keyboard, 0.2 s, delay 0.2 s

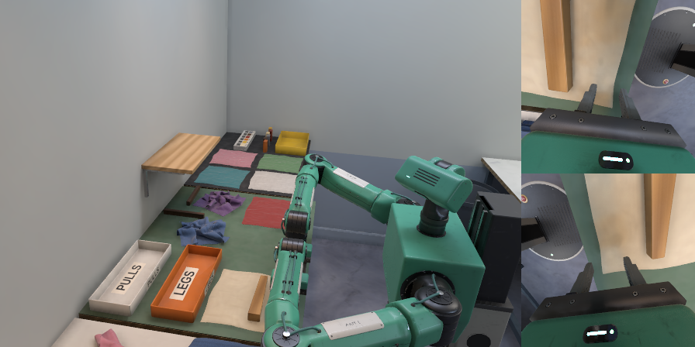R 151 891 1200, 0 100 -1, -98 0 18, 56. L 122 897 1046, 0 100 1, 98 1 -17, 42. Base. Camera 1754, 2 39 92, 100 -5 0

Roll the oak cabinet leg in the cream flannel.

R> a1 f11 s3 x18 L> a1 f9 x4
